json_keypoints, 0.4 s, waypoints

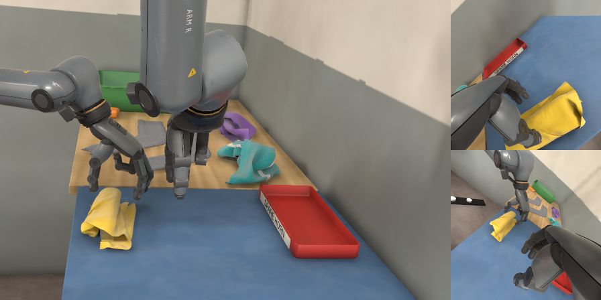R 446 -16 191, 0 1 -100, 25 97 1, 40, tips 17 18 124, 26 75 124, 6 75 124, -13 40 67. L 413 243 77, -10 2 -99, -95 29 10, 66, tips 17 -5 124, 27 -88 124, 6 -88 125, -13 -40 66. Camera 183 -753 494, 39 87 -30, 92 -38 10
{"right": {"points": [445.9, -17.7, 311.4, 438.6, -45.5, 191.1, 453.4, 13.0, 191.8], "thumb": [17.0, 18.1, 123.7], "index": [26.1, 75.1, 124.4], "middle": [5.6, 74.8, 124.4], "ring": [-13.1, 40.0, 66.6]}, "left": {"points": [424.9, 240.1, 196.0, 372.1, 255.4, 81.0, 454.3, 230.7, 72.3], "thumb": [16.8, -5.1, 123.6], "index": [27.3, -88.0, 124.4], "middle": [5.6, -87.9, 124.7], "ring": [-13.1, -40.2, 66.4]}}

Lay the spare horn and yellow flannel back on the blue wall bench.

{"right": {"points": [446.0, -17.7, 311.5, 438.7, -45.5, 191.2, 453.5, 12.9, 191.8], "thumb": [16.6, 18.3, 123.9], "index": [25.8, 75.2, 124.4], "middle": [5.6, 74.9, 124.4], "ring": [-13.5, 40.5, 66.2]}, "left": {"points": [396.5, 244.5, 175.0, 352.9, 257.8, 56.0, 434.5, 230.6, 54.1], "thumb": [16.9, -5.9, 123.5], "index": [27.7, -88.1, 124.3], "middle": [5.6, -88.2, 124.7], "ring": [-13.3, -40.2, 65.8]}}
